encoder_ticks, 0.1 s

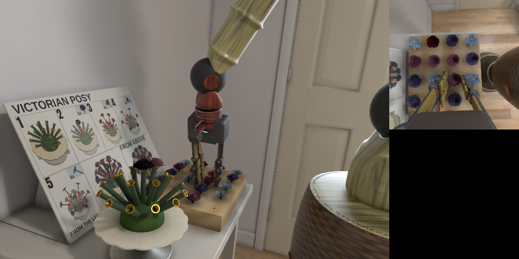R joints 8 -3 42 112 -28 33 119, 413 -125 67, -5 -25 -97, -97 23 -1, 35. Torso joints 135. Base. Camera 368 641 390, 11 -96 -25, -99 -14 7
2141,2012,2526,3321,1734,2424,3399,35,135,0,0,2048

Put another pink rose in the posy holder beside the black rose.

2140,2012,2524,3320,1736,2427,3397,32,135,0,0,2048
